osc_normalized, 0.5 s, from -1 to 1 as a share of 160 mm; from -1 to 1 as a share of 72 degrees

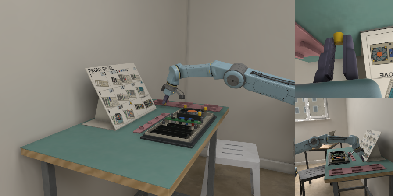R 846 -93 40, 39 0 -92, -1 100 0, 13. Base. Camera 305 1166 352, 45 -87 -21, -89 -46 0

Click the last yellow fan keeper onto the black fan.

[-0.564, 0.340, 0.230, -0.028, 0.235, 0.167, 1.00, 0.000, 0.000, 0.000]
